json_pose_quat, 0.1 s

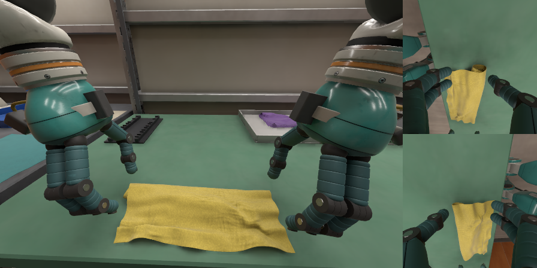R 349 -123 48, 1 21 -98, -100 5 0, 70, tips 0 -44 146, 12 43 146, -12 43 147. L 367 128 47, -1 -21 -98, 100 -5 0, 59, tips 0 39 145, 12 -37 146, -12 -38 146. Base. Head 0 26. Camera 200 0 211, 90 0 -44, 0 -100 0
{"right": {"position": [0.349, -0.123, 0.048], "rotation": [0.076, -0.685, 0.721, 0.072], "gripper": 0.070, "thumb": [0.000, -0.044, 0.146], "index": [0.012, 0.043, 0.146], "middle": [-0.012, 0.043, 0.147]}, "left": {"position": [0.367, 0.128, 0.047], "rotation": [0.071, 0.720, 0.686, -0.076], "gripper": 0.059, "thumb": [0.000, 0.039, 0.145], "index": [0.012, -0.037, 0.146], "middle": [-0.012, -0.038, 0.146]}, "base": [0.000, 0.000, 0.000], "head": [-0.002, 0.451]}

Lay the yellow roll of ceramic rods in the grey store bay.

{"right": {"position": [0.355, -0.129, 0.047], "rotation": [0.091, -0.684, 0.719, 0.081], "thumb": [0.000, -0.044, 0.145]}, "left": {"position": [0.375, 0.134, 0.046], "rotation": [0.084, 0.719, 0.685, -0.088], "gripper": 0.060, "index": [0.012, -0.038, 0.146]}}
